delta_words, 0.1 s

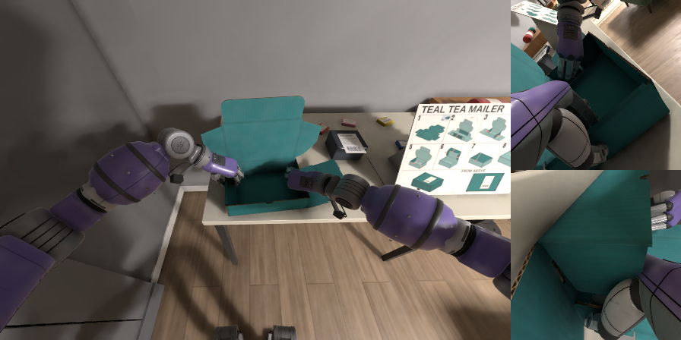R 145 495 385, 6 61 79, -100 1 6, 0, tips 15 34 123, 21 45 124, 5 48 123, -12 50 121. L -92 469 336, -2 99 14, -100 -1 -8, 16, tips 16 -34 123, 21 -64 125, 4 -65 124, -12 -63 122. Base. Head 0 50. Camera 520, 0 76 64, 100 0 0

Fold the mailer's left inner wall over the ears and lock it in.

R right 2 down 8 away 1 tipaway 1t505527489i497483491m500495497r501496498 L left 1 down 6 away 3 tipaway 6 tipleft 1 close 15t501490497i500510498m500502500r500502500 B500500500
